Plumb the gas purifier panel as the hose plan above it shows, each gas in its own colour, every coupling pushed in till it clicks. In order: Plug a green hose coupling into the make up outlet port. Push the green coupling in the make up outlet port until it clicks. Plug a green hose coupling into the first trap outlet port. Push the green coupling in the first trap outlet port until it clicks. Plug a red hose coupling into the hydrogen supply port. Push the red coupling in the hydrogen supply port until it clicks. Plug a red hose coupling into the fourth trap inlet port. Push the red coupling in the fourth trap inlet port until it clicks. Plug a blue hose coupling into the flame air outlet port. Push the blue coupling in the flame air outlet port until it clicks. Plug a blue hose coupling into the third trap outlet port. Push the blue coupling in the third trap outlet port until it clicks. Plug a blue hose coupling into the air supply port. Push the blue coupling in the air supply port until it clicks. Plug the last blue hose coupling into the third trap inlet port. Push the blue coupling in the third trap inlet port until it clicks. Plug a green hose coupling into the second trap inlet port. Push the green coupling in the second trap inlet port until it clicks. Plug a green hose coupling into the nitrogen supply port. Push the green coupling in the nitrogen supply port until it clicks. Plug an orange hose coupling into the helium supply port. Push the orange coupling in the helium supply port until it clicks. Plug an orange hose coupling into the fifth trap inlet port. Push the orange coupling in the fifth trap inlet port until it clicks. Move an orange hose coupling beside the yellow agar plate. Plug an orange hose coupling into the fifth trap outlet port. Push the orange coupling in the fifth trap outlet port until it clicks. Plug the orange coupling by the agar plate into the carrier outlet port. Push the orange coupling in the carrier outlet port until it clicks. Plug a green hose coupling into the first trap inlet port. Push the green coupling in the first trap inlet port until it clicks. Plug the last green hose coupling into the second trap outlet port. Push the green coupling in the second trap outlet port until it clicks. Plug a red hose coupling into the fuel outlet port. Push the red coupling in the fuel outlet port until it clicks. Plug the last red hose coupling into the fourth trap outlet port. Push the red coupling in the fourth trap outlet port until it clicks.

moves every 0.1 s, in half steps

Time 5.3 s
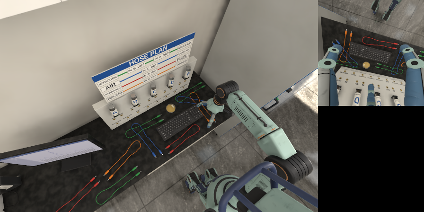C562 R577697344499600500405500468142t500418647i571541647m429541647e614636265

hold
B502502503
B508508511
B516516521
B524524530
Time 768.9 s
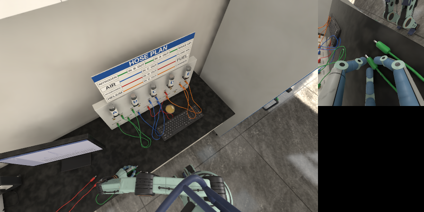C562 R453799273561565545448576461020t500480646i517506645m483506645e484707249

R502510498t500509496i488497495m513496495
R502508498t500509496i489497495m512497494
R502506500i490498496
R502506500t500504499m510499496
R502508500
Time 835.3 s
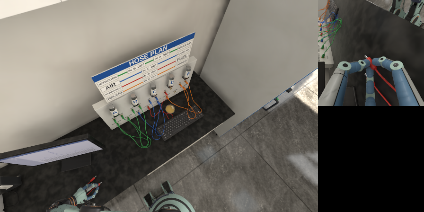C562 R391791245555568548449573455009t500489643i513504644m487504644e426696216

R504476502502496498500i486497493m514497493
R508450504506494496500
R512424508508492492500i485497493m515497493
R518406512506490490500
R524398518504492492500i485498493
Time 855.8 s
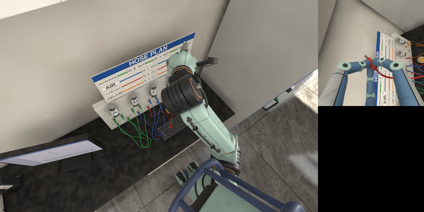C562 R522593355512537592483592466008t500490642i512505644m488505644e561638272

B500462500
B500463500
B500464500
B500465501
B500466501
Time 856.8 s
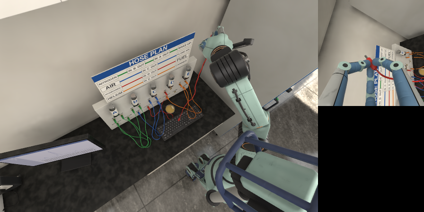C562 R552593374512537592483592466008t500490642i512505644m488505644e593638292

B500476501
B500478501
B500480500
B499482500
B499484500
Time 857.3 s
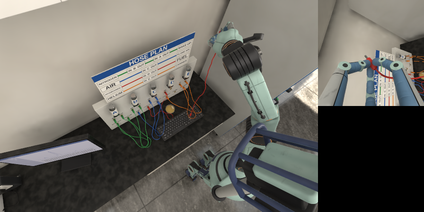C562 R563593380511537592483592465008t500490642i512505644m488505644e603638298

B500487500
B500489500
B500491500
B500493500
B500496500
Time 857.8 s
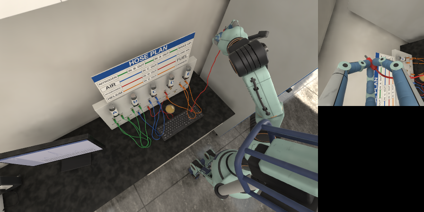C562 R567593383511537592483592466008t500490642i512505644m488505644e608638301

hold
hold
hold
hold
hold
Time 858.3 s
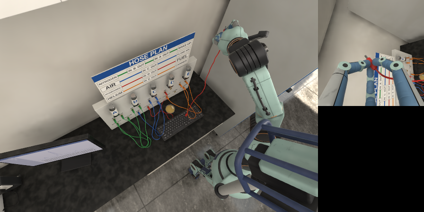C562 R567593383511537592483592466008t500490642i512505644m488505644e608638301

hold
hold
hold
hold
hold
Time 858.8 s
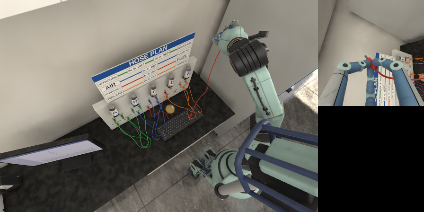C562 R567593383511537592483592466008t500490642i512505644m488505644e608638301

hold
hold
hold
hold
hold
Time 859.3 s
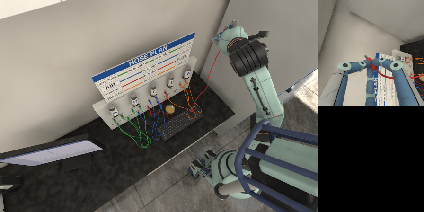C562 R567593383511537592483592466008t500490642i512505644m488505644e608638301

hold
hold
hold
hold
hold
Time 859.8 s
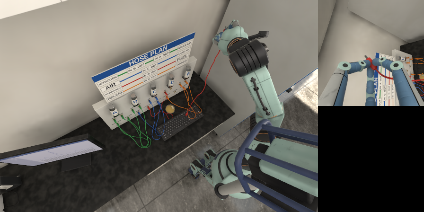C562 R567593383511537592483592466008t500490642i512505644m488505644e608638301

Rm516499492
Ri484498492
hold
Rt500502499i488495494m511495494
hold
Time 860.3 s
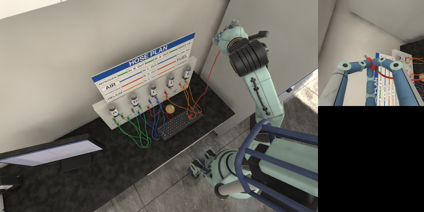C562 R567593383511537592483592466008t500490642i513504644m488504644e608638301

hold
Ri488497494m512497494
hold
hold
hold
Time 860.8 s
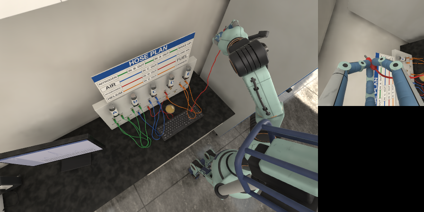C562 R567593383511537592483592466008t500490642i512504644m487504644e608638301

hold
Ri488498494m513498494
hold
hold
hold
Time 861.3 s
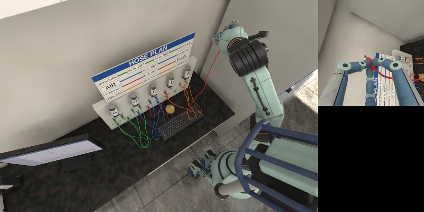C562 R567593383511537592483592466008t500490642i512504644m487504644e608638301

hold
hold
hold
hold
Rm513498494
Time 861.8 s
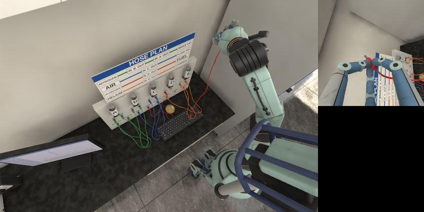C562 R567593383511537592483592466008t500490642i512504644m487504644e608638301

hold
hold
hold
Ri487499494
hold
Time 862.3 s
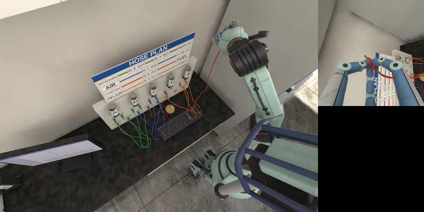C562 R567593383511537592483592466008t500490642i512504644m487504644e608638301

hold
hold
hold
hold
hold
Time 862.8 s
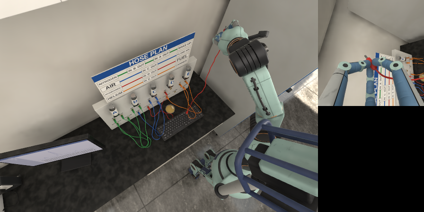C562 R567593383511537592483592466008t500490642i512504644m487504644e608638301

Rm514498494
hold
hold
Rm514498493
hold
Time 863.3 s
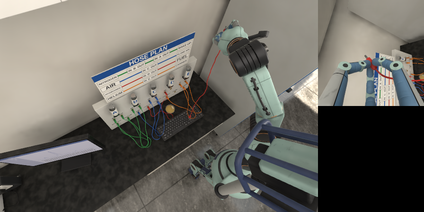C562 R567593383511537592483592466008t500491642i512505644m487505644e608638301

hold
hold
hold
Rm514499493
hold
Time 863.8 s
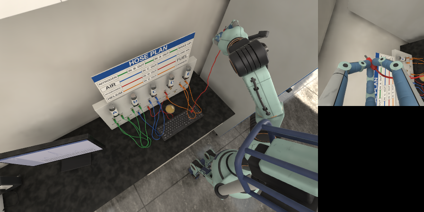C562 R567593383511537592483592466008t500491642i513505644m488505644e608638301

hold
Rm514498493
hold
Ri486498493
hold
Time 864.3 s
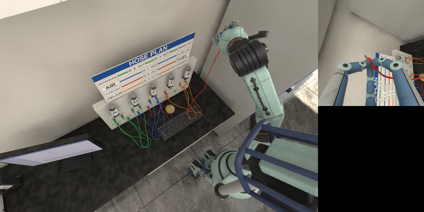C562 R567593383511537592483592466008t500491642i513505644m488505644e608638301

hold
hold
hold
hold
hold
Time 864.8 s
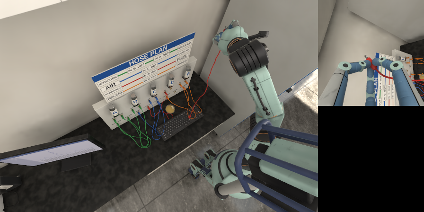C562 R567593383511537592483592466008t500491642i513505644m488505644e608638301

Rt499500500i486499493
hold
hold
hold
hold
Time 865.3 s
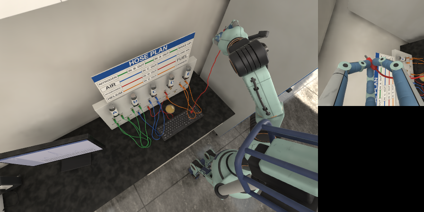C562 R567593383511537592483592466008t500491642i513505644m488505644e608638301

hold
hold
hold
Rm515498492
hold
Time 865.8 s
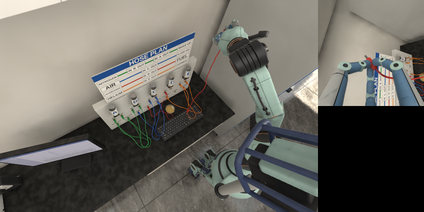C562 R567593383511537592483592466008t500491642i513505644m488505644e608638301

hold
hold
hold
Ri485498493
hold
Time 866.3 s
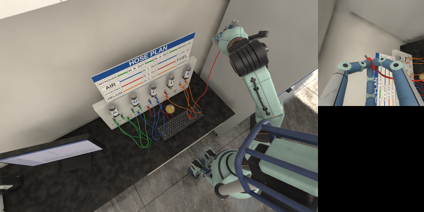C562 R567593383511537592483592466008t500491642i513505644m488505644e608638301

hold
hold
hold
hold
hold
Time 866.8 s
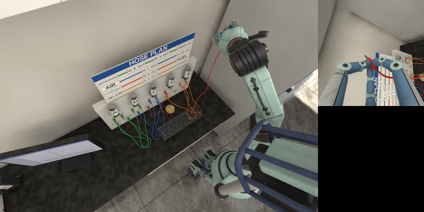C562 R567593383511537592483592466008t500491642i513505644m488505644e608638301

hold
hold
Rt500499501
hold
hold
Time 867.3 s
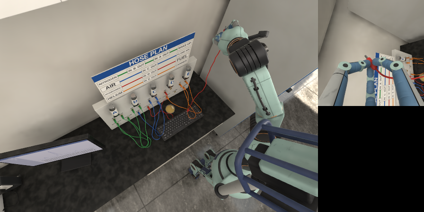C562 R567593383511537592483592466008t500490643i513505644m488505644e608638301

hold
hold
hold
Rt500501499
hold
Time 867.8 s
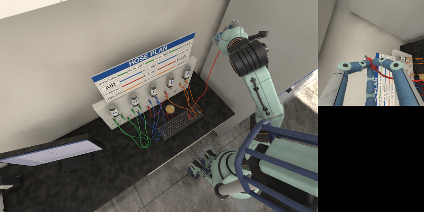C562 R567593383511537592483592466008t500490643i513505644m488505644e608638301

hold
hold
hold
hold
hold
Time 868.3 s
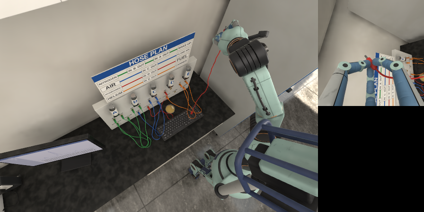C562 R567593383511537592483592466008t500490642i513505644m488505644e608638301

hold
hold
hold
Rm515499493
hold
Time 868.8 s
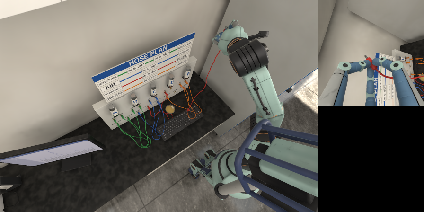C562 R567593383511537592483592466008t500490642i513505644m488505644e608638301

hold
hold
Rt500502499i488495494m511495494
hold
hold
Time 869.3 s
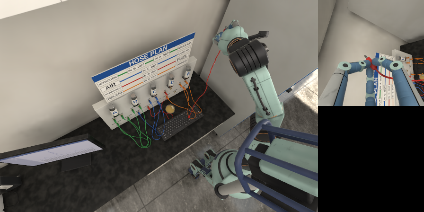C562 R567593383511537592483592466008t500490642i513504644m488504644e608638301

Ri488497494m512497494
hold
hold
Rm512498494
Ri488498494
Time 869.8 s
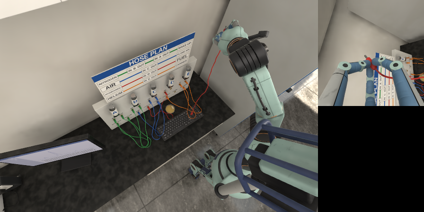C562 R567593383511537592483592466008t500490642i513504644m488504644e608638301

hold
hold
hold
hold
hold
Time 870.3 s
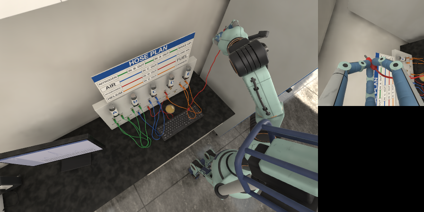C562 R567593383511537592483592466008t500491642i513504644m488504644e608638301

hold
hold
hold
Rm513498494
hold
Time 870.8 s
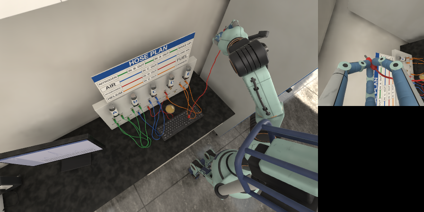C562 R567593383511537592483592466008t500491642i513504644m488504644e608638301

hold
hold
Ri487498494
Rm513498494
hold
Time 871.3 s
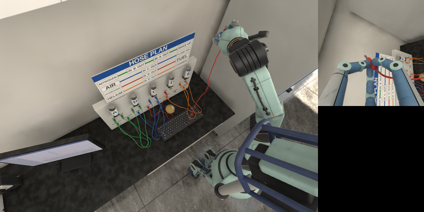C562 R567593383511537592483592466008t500491642i513504644m488504644e608638301

hold
hold
hold
hold
Ri487499494
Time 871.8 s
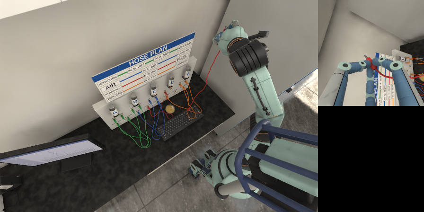C562 R567593383511537592483592466008t500491642i513504644m488504644e608638301

Rm513499494
hold
Ri487498494
hold
hold
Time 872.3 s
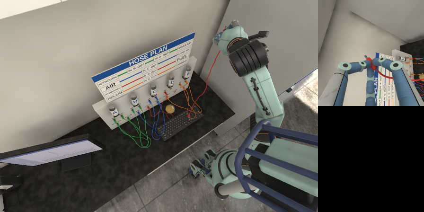C562 R567593383511537592483592466008t500491642i513505644m488505644e608638301

hold
Rm513498493
hold
hold
hold
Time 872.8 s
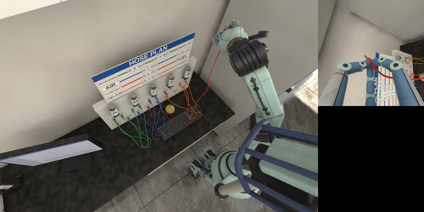C562 R567593383511537592483592466008t500491642i513505644m488505644e608638301

hold
hold
hold
hold
hold
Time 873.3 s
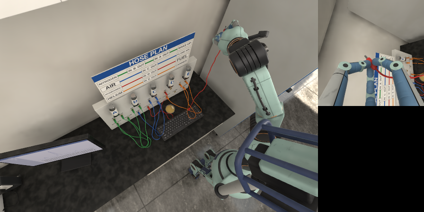C562 R567593383511537592483592466008t500491642i513505644m488505644e608638301

Ri486498493
Rm514499493
hold
hold
hold
